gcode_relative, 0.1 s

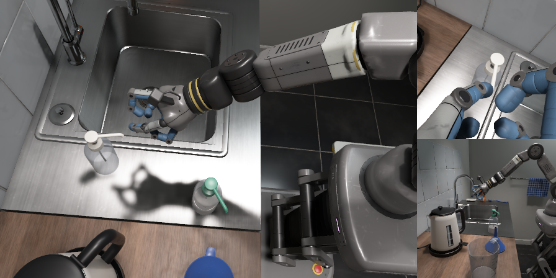R 581 -41 1142, 81 21 -55, -4 -91 -40, 6, tips 0 0 123, 19 0 91, 0 20 91, -19 0 91. Camera 477 227 1681, -6 -43 -90, -99 -6 10

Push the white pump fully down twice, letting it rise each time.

G91 G1 X4.6 Y-2.7 Z-3.7 A0.2 B0.5 C-1.3 S6.6
